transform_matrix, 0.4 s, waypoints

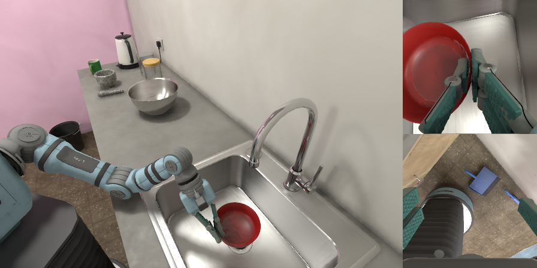R 553 -212 154, 0 0 -100, 0 -100 0, 120. L 614 189 192, 53 -31 -79, -73 -64 -24, 3. Camera 681 -113 780, -24 75 -61, 96 28 -4
right matrix: 1.000 0.000 -0.001 0.553 0.000 -1.000 0.000 -0.212 -0.001 0.000 -1.000 0.154; gripper: 0.120
left matrix: 0.429 -0.729 0.533 0.614 -0.704 -0.640 -0.308 0.189 0.566 -0.243 -0.788 0.192; gripper: 0.003

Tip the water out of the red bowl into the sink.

left matrix: 0.508 -0.733 0.452 0.595 -0.593 -0.678 -0.434 0.197 0.624 -0.048 -0.780 0.200; gripper: 0.000
